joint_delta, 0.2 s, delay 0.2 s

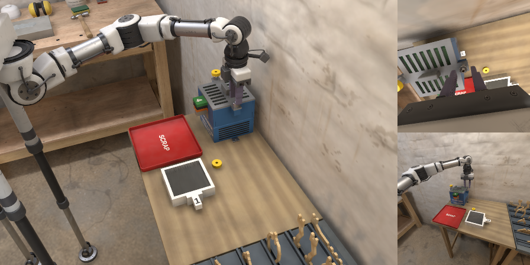R joints -31 98 85 68 -96 -98 -49, 866 -37 184, -1 -1 -100, 20 -98 1, 33. Torso joints 684. Base. Camera 653 -978 865, 7 76 -65, 99 -14 -6

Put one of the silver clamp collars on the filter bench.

R496486515510509520497500 T503 B500500500
